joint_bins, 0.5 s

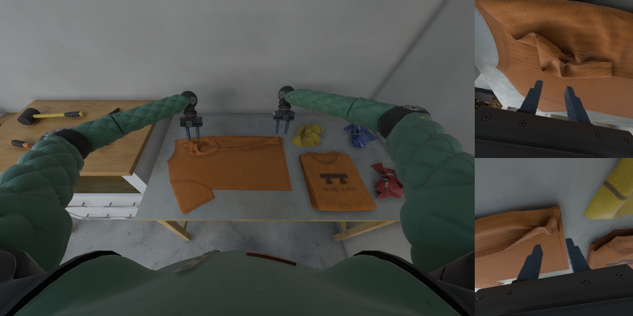R joints 74 35 -92 71 -83 96 -144, 836 -265 886, -46 1 -89, -1 -100 -1, 41. L joints 64 40 -78 83 90 -103 44, 767 249 898, -48 0 -88, 0 -100 0, 39. Torso joints 803. Base. Head 0 53. Camera 141 0 1553, 60 0 -80, 0 -100 0

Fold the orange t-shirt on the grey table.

127 100 126 69 137 151 99 82 142 108 109 80 147 120 104 91 129 128 128 128 128 128
